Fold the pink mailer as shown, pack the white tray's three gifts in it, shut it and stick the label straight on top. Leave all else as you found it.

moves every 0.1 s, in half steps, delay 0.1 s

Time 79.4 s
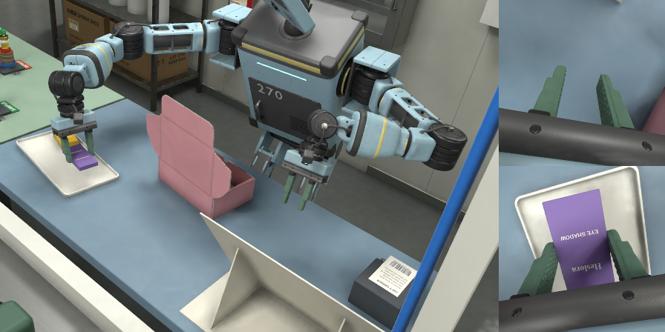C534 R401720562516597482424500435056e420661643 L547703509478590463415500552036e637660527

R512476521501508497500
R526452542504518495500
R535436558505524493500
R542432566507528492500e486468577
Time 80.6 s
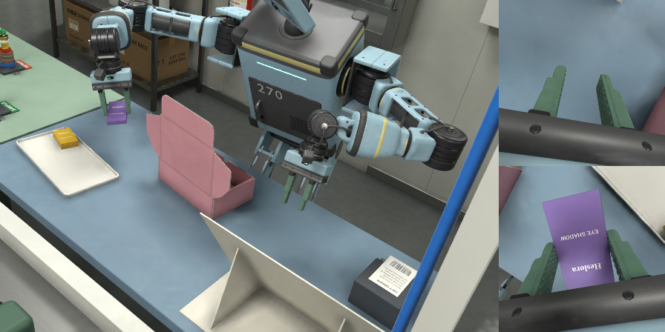C534 R422701597516598485401515494056e417654682 L547703509478590464415500552036e637660527

R533540539508536498500
R540532530507536501500
R553522516508534502500
R565510505506536503500
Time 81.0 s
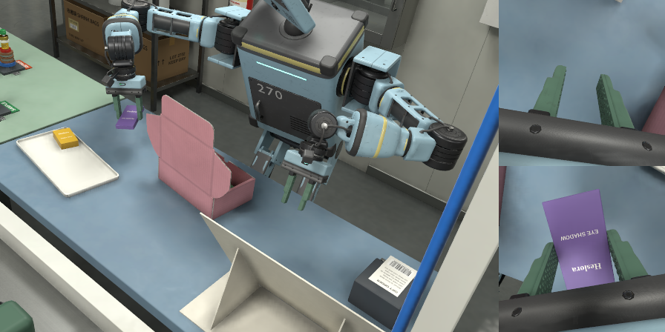C534 R431708604512598487403514521056e417656687 L547703509478590463415500552036e637660527

R577494491505534504500e494486473
R588482480503532505500e493476447
R592476468502532508500
R591476458500530509500
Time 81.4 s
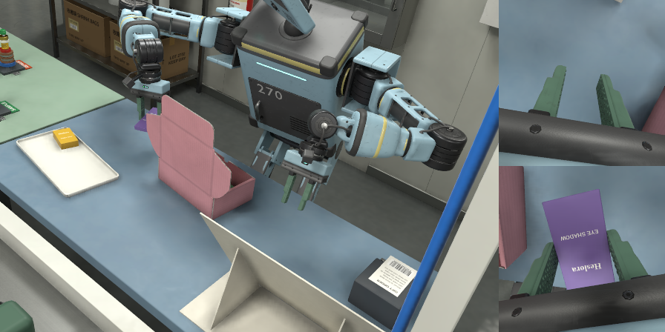C534 R449706600503599487411509545056e416652677 L547704509478591464415501552036e637660527

R589482447499526507500
R584494441498522508500
R578504435496522509500
R575514430496520509500e535486375
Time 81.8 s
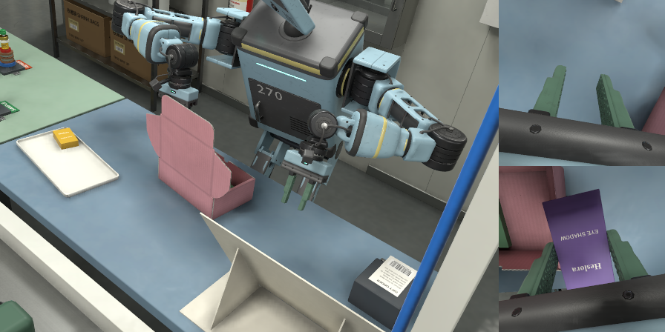C534 R466704589495599486419504558056e417648657 L547703509478590463415500552036e637660527

R570522426494518510500e544490379
R563528425492516509500e549496392
R548544438495512507500
R531558453497508506500
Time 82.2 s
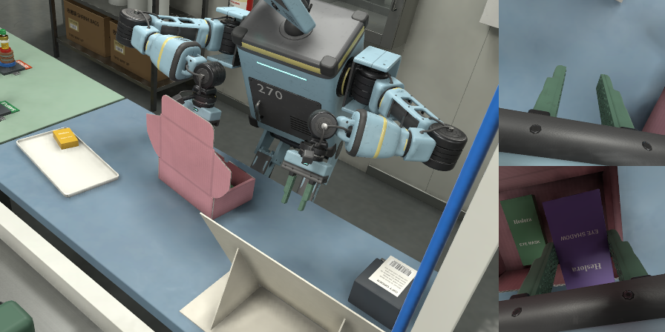C534 R481710571484597484428500569056e429647626 L547703508478590464415500552036e637660527

R512570472
R499576489
R494570497
R497558499e499530498
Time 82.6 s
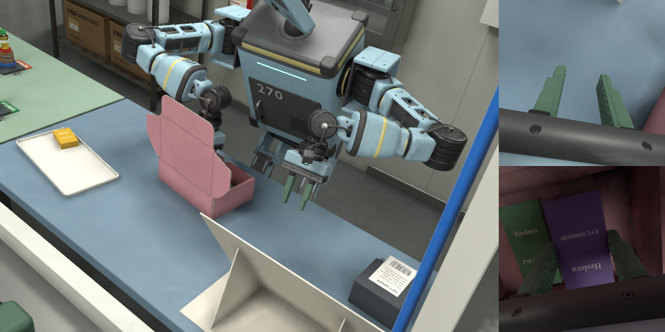C534 R482726567483597483429499570056e432657621 L547703509478590463415500552036e637660527

R499546498e502520496
R500536500e501516497
R501520502
hold
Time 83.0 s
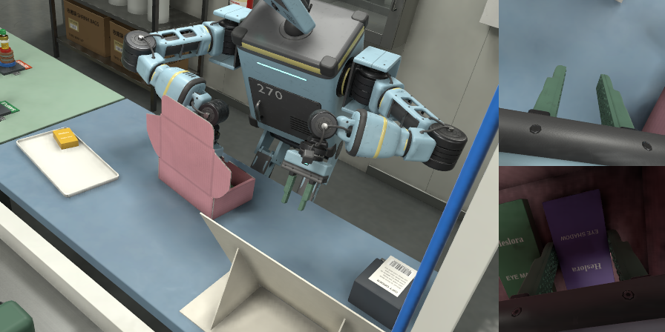C534 R482734567483597483429500570056e432660620 L547703509478590464415500552036e637660527

R500498500
hold
R499500498500500500512
hold
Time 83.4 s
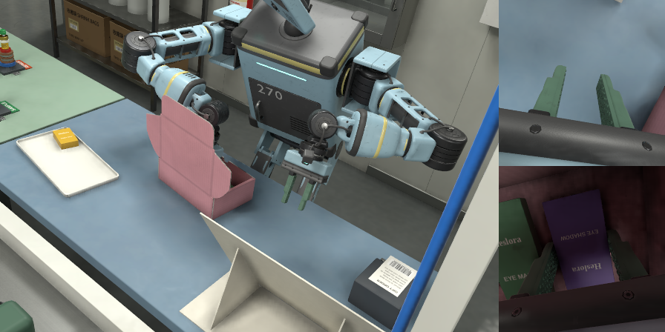C534 R482734567483597483429500570062e432660620 L547703509478590463415500552036e637660527

R500500500
hold
R501494502
R501464502
R502430503
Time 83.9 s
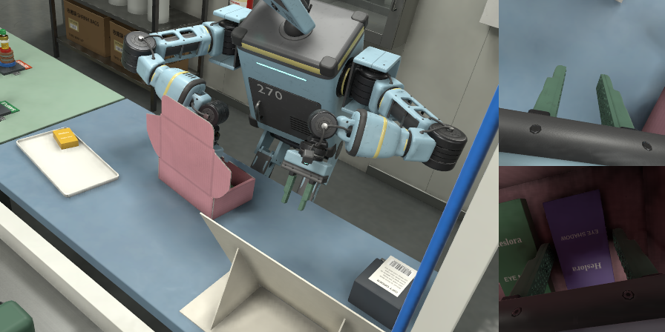C534 R482733567483597483429500570068e432659620 L547703509478590463415500552036e637660527

R503408505e498448508
R499400510e496442514
R472418527502506499500e478452542
R444446550503514498503e462470570
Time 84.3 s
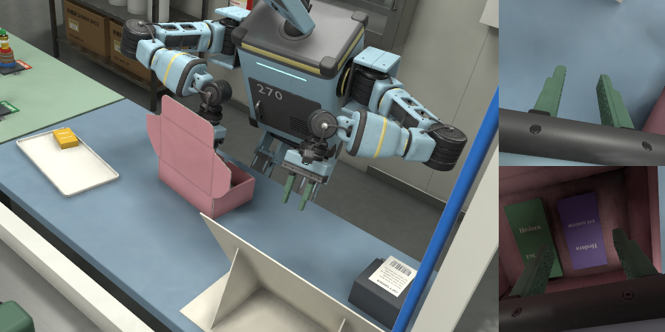C534 R482713569483597483429500571068e429648625 L547704509478591464415500552036e637660527

R426466565504518500500e456482585
R420478573507518501505e457496594
R421474572506518499500e462496600
R420476571506520499505e473496603
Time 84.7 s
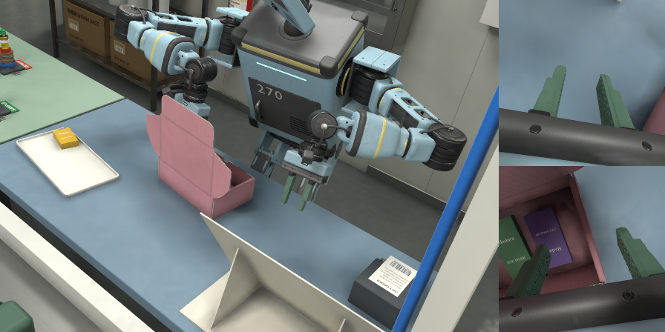C534 R466705584482598488439498579076e420645646 L547703509478590463415500552036e637659527

R413484566504518500500e478506602
R407494555503514501507e484512601
R401500540501510502500
R397508529
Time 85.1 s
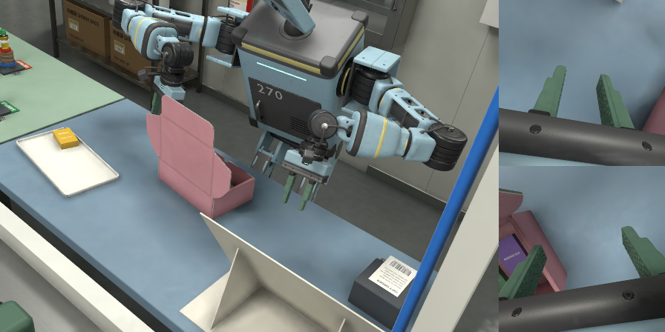C534 R450702596482598493448497585088e417647663 L547703509478590463415500552036e637660527

R395516521
R392520516499500503505
R391522511497498502500
R393522510497496502500e504510539
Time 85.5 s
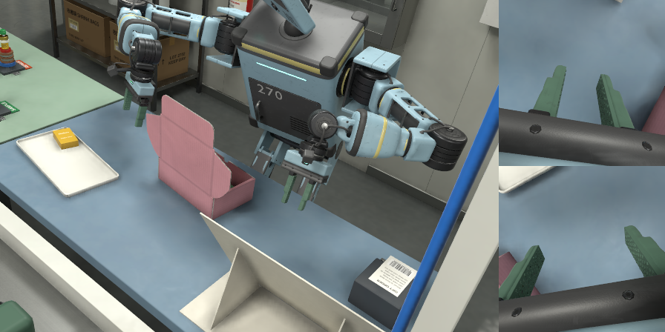C534 R424706601481598493449497586093e417653681 L547703509478590463415500552036e637660527

R395524509497496502500
R396526506497496502504
R403528507497494502500
R411524505497494502500
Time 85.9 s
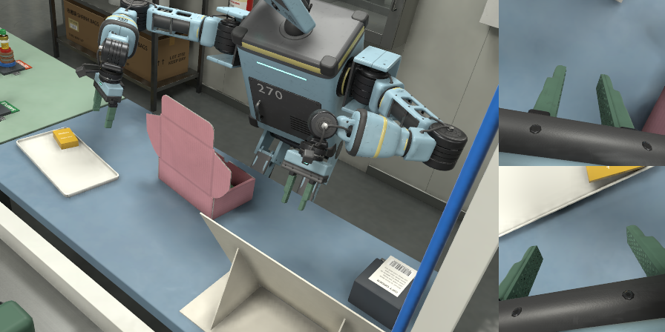C534 R403711604481598490447498585097e417654685 L547703509478590463415500552036e637660527

R421522503497496502500
R434518501497496502500
R447514500498496504500
R460512502
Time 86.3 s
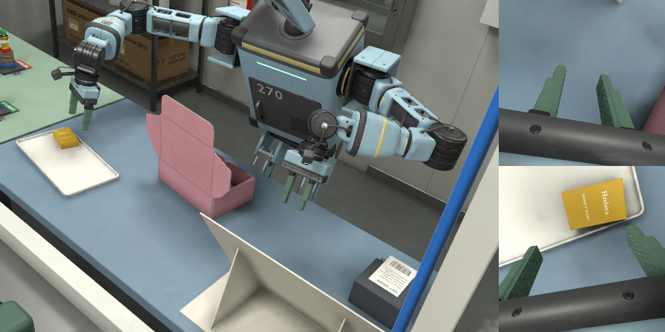C534 R386716605481597487444500583097e417656685 L547703509478590463415500552036e637660527

R478506501498498501500
hold
R500500500500500500500
hold
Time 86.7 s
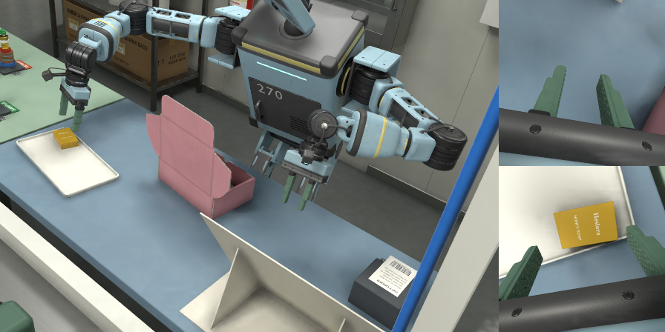C534 R380717605480597486443500582097e417657685 L547703509478590463415500552036e637660527

R499504498
R487528494500502500500e498498488
R476550491
R480546493500502500500
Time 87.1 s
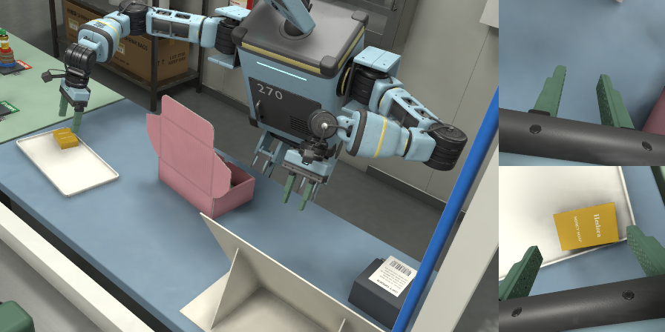C534 R378722604480597486443500582097e416657682 L547703509478590464415500552036e637660527

R494536497
R500540500
R503546501
R500530500
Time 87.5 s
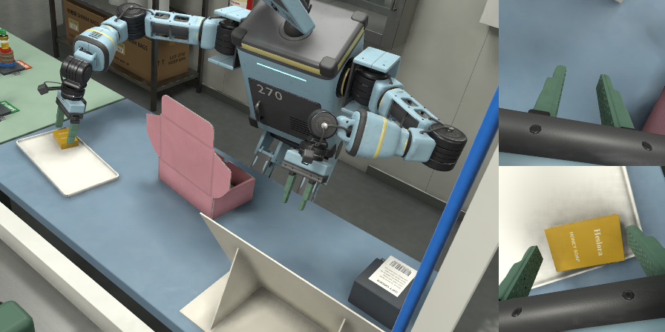C534 R377731603480597486444500583097e416660679 L547703509478590463415500552036e637660527

R500510500
hold
hold
R500500500500500500483
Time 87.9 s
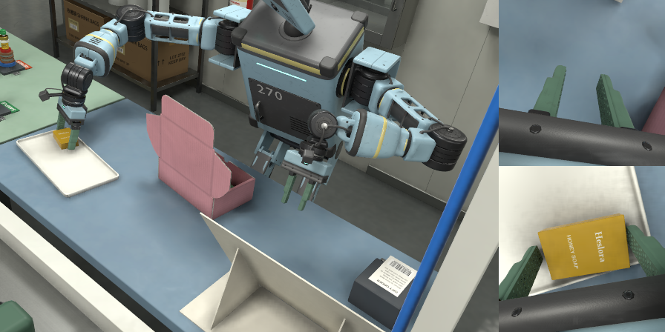C534 R377733603480597486444500583097e416660679 L547703509478590463415500552036e637660527

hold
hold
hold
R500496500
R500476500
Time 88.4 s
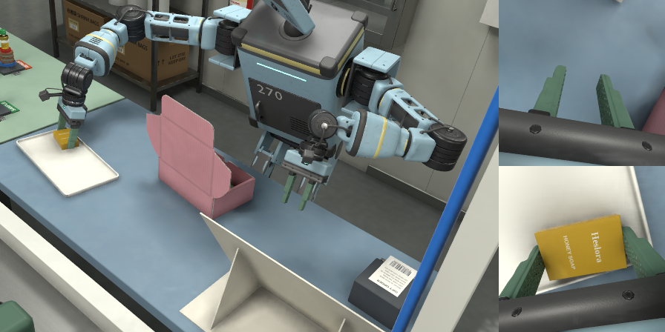C534 R377733603480597486444500583084e416660679 L547703509478590463415500552036e637660527

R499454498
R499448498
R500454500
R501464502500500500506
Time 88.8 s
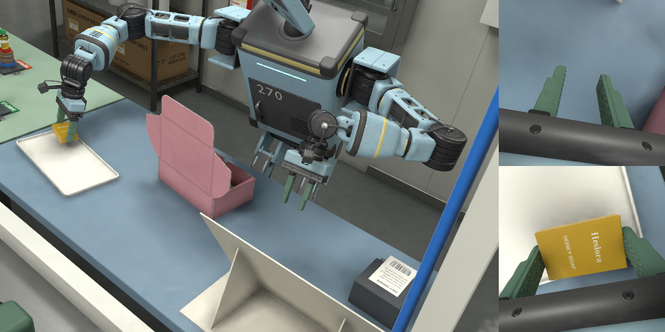C534 R377726603480597486444500583084e416659681 L547703509478590463415500552036e637660527

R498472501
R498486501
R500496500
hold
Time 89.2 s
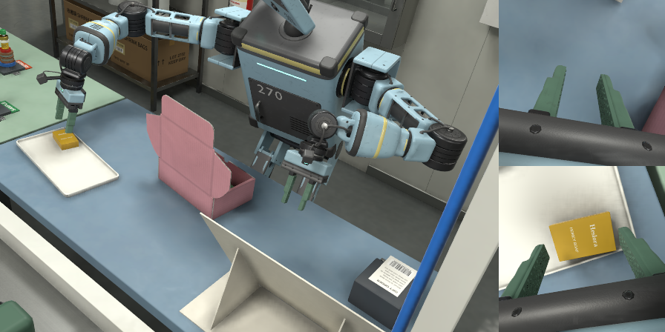C534 R377720603480597486444500583080e416657682 L547703509478590463415500552036e637660527

hold
hold
R501508497500498500518
R502518495
R502530495502498499500
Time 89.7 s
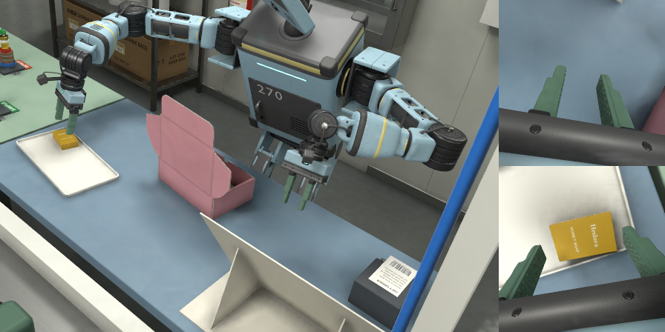C534 R377721603480597486443500582098e416658681 L547703509478590463415500552036e637660527

R502540499
R501550502
R500556500
R500536500
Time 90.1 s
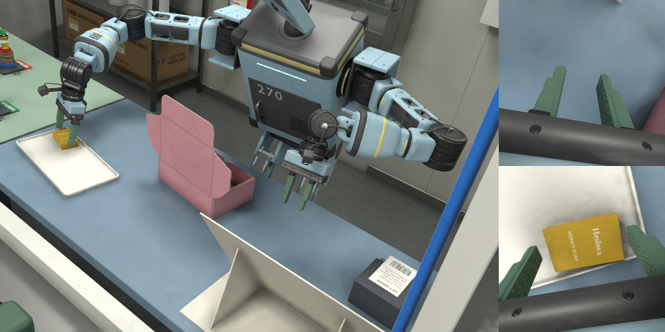C534 R377730603481597487443500582098e416660680 L547703509478590463415500552036e637660527

R500512500
hold
R500500500498500501481
hold
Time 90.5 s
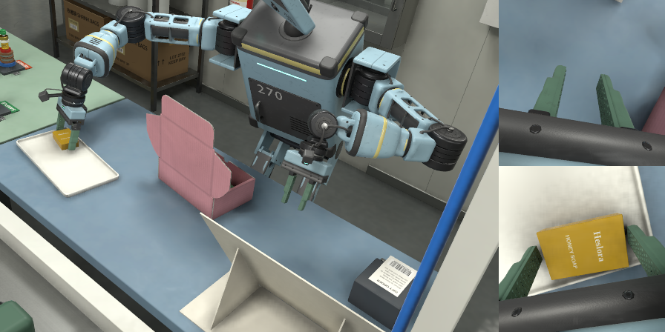C534 R377733603480597486443500582093e416661679 L547703509478590463415500552036e637660527

hold
hold
R500496500
R500476500
R500456500
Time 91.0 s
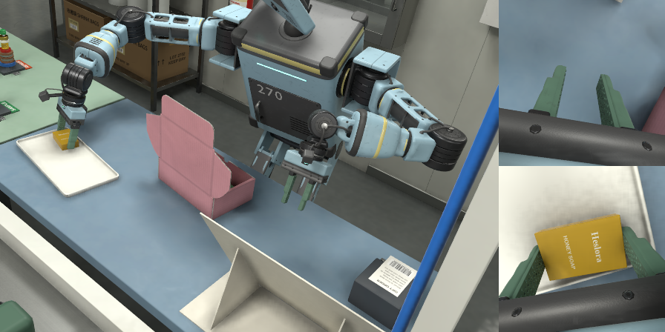C534 R377733603480597486443500582084e416661679 L547703509478590463415500552036e637660527

R500448500
R500452500
R500462500
R500472500
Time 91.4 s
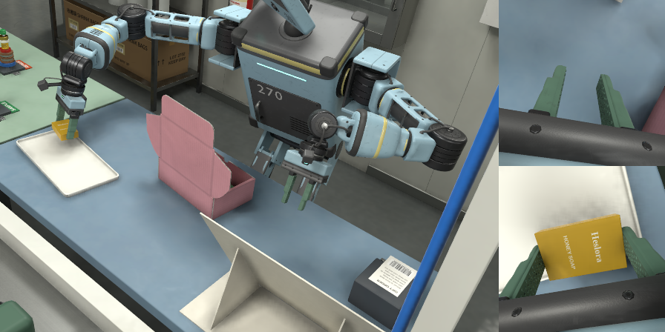C534 R377722603480597486443500582084e416659681 L547703509478590463415500552036e637660527

R500486500
hold
hold
R530490499502498499500e500490504
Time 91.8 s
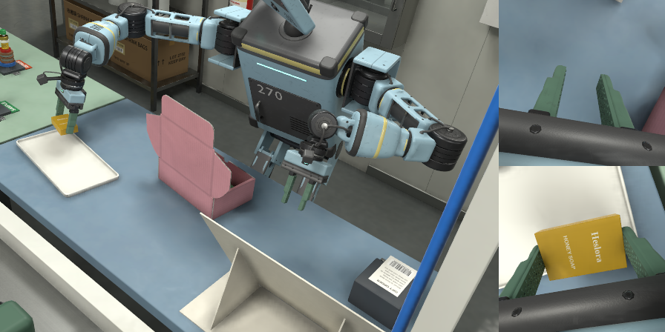C534 R377720603480597486443500582084e416658681 L547703509478590463415500552036e637660527

R564480500e503486517
R588474501503496498500
R597474500505496497500
R601472500503494498500
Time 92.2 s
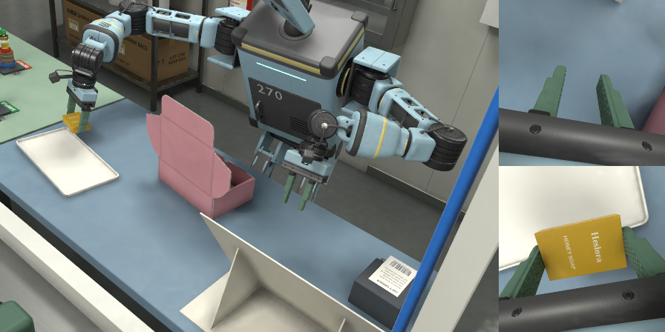C534 R391716603481597487441499581084e417656685 L547703509478590463415500552036e637660527

R601472500503494498500
R601472500505496497500
R603472499505494497500
R604470496505492497500e495484480
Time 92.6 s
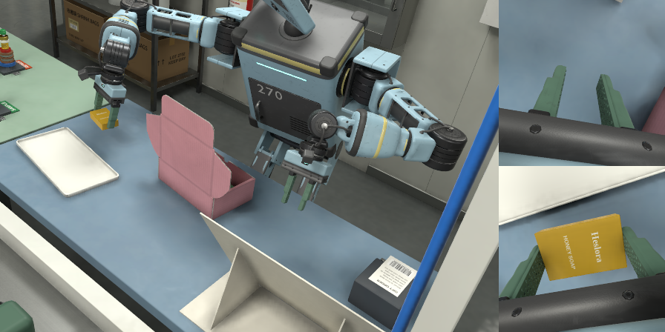C534 R413709603482598490438497578084e417655684 L547703509478590463415500552036e637660527

R601470496504492495500e496480472
R601474491502494496500e496480456
R599478480503492498500e497480442
R596484466502492499500e499476425
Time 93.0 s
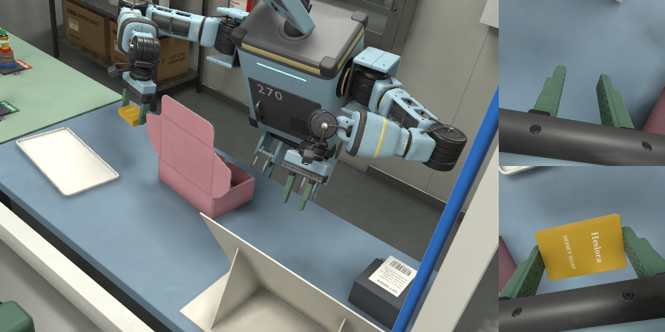C534 R433704601484598491434496575084e416652679 L547703509478590463415500552036e637660527

R594492456501494497500e502480411
R591498446499496498500e510478400
R586502442
R584504438497498499500
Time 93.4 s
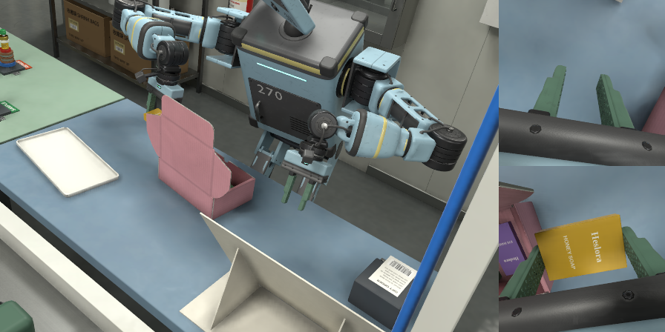C534 R456702590485598491431496572084e418646654 L547703509478590463415500552036e637660527

R584508436496496500500
R581514436494496501500e538496400
R577522438494498501500e542500407
R568538445492498502500e540512420
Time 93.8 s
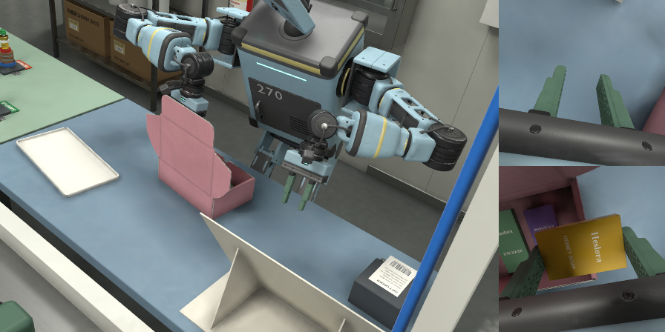C534 R471704578484598488429497571084e424645637 L547703508478590463415500552036e637660527

R553552456492500502500e532524438
R528564473494500501500e519534461
R505572488e506540483
R495564496e498536497
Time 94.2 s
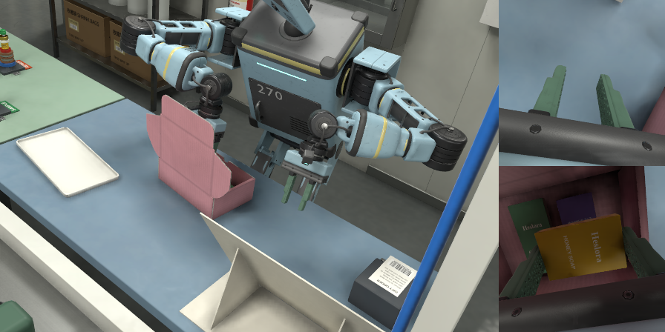C534 R483717568483597483429499571084e431652622 L547703508478590464415500552036e637660527

R495554498499500498500e501532497
R497544499e498526501
R500536500e502518496
R500520500e502508496
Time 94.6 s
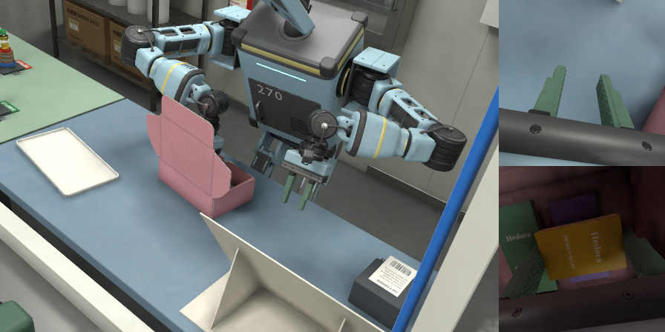C534 R482728567483597483429500571084e431658621 L547703509478590463415500552036e637660527

Re500506500
hold
hold
R500500500500500500510
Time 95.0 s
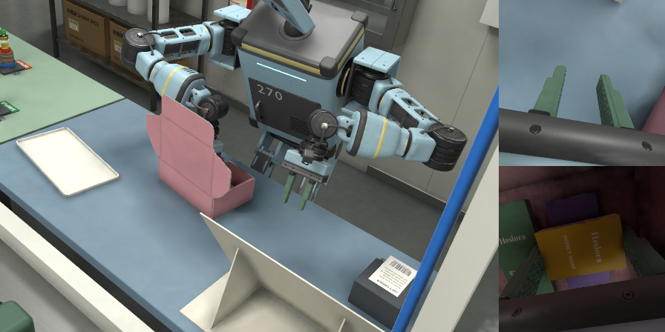C534 R482730568483597483429500571084e431659621 L547703509478590463415500552036e637660527

R500500500500500500507
hold
hold
R500494500 L500500500500500500503
